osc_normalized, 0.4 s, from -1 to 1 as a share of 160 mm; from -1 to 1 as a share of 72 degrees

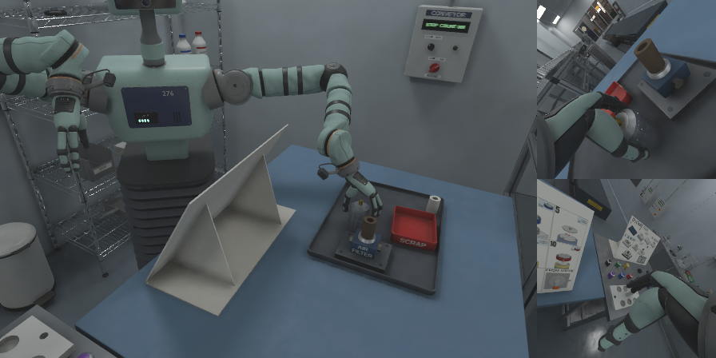R 473 -119 1133, 0 0 -100, 100 0 0, 81, tips 13 -10 103, 18 89 104, 3 89 105. L 451 527 905, 0 0 -100, -61 -79 0, 60, tips 13 -2 105, 20 -75 106, 5 -75 106. Base. Camera 1164 127 1454, -85 17 -50, 19 98 2

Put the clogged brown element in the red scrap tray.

[0.000, 0.000, 0.000, 0.000, 0.000, 0.000, -1.00, 0.000, 0.000, 0.000, 0.000, 0.000, 0.000, 0.000, 0.000, 0.000, 0.000, -0.002, 0.273, 0.000, 0.000, 0.000, -0.46, -0.001, -0.010, 0.000, 0.000, 0.000, 0.000, 0.000, 0.000, 0.000, 0.000, 0.000, 0.000]
